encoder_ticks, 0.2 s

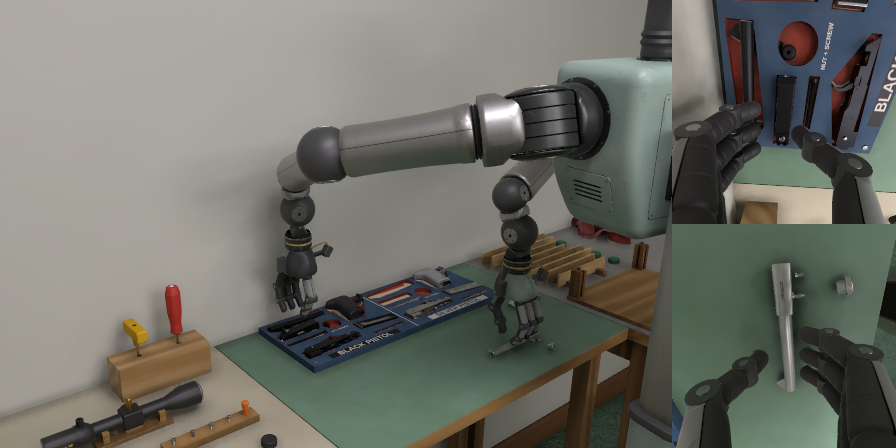R joints 75 -1 -116 106 -70 -21 7, 300 39 41, 0 -1 -100, -99 -17 0, 30, tips 0 -25 145, 23 23 147, 0 23 147, -23 23 147. L joints 74 53 -95 71 -70 -3 118, 557 436 79, 1 -1 -100, -98 -18 -1, 30, tips 0 16 145, 23 -31 147, 0 -31 147, -23 -31 147. Torso joints 889. Base. Camera -703 1000 739, 84 -44 -32, -46 -89 0
2906,2035,728,3251,1255,1811,2127,30,0,-25,145,23,23,147,0,23,147,-23,23,147,2894,2657,966,2861,1257,2011,3390,30,0,16,145,23,-31,147,0,-31,147,-23,-31,147,889,0,0,2048

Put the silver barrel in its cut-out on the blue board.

2900,2031,724,3249,1258,1805,2129,31,0,-25,145,23,23,147,0,23,147,-23,23,146,2894,2657,966,2861,1257,2011,3390,29,0,16,145,23,-31,147,0,-31,147,-23,-31,147,889,0,0,2048
